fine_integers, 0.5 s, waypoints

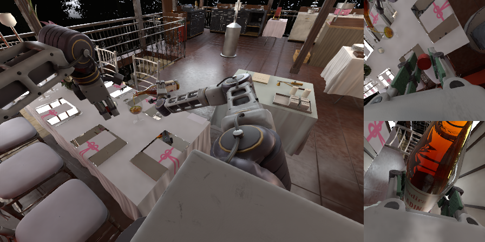R 640 -765 206, 66 -75 -1, -2 -3 100, 68. L 503 -310 371, 19 -24 -95, -87 40 -28, 29. Camera 71 -80 683, 38 -65 -66, -86 -51 0
63967,-76525,20566,15195,5495,5909,6816,50287,-30951,37122,-16340,25962,-4809,2922

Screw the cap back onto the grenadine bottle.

63976,-76461,20954,15192,5560,5844,5858,50244,-30900,37165,-16338,25960,-4819,0
